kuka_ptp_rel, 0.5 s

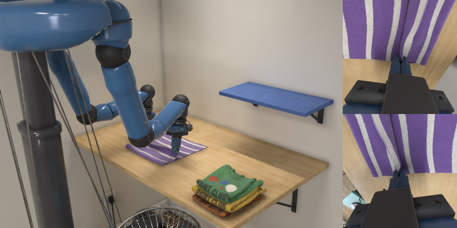R joints -18 13 89 4 -113 -71, 453 -80 46, -19 0 -98, 98 0 -19, 4. L joints -8 10 93 2 -115 -82, 452 157 47, -19 0 -98, -98 0 19, 6. Torso joints 672. Base. Camera -617 -1297 815, 62 71 -34, 75 -67 -4

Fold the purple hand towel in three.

R: PTP_REL {A1 -0.19, A2 -0.41, A3 -0.80, A4 -0.67, A5 2.70, A6 -0.10}
R: GRIP(0.9)
L: PTP_REL {A1 0.01, A2 -0.24, A3 -1.17, A4 -0.19, A5 2.69, A6 -0.12}
L: GRIP(7.3)
